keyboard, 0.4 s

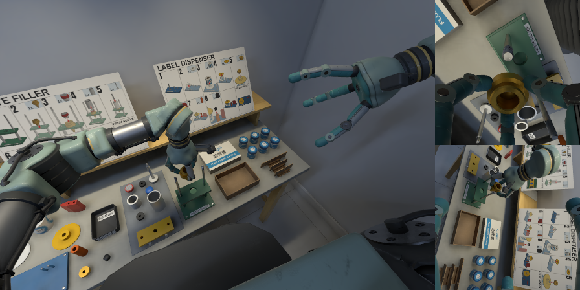R 202 229 324, -79 60 12, -16 -40 90, 142, tips 0 -82 147, 71 41 147, -71 41 147. L -109 513 349, 0 100 0, 48 0 -87, 43, tips 0 29 146, 25 -14 146, -26 -15 146. Base. Camera 1501, 0 74 68, 100 0 0

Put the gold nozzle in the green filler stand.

L> d8 f22 s13 x15
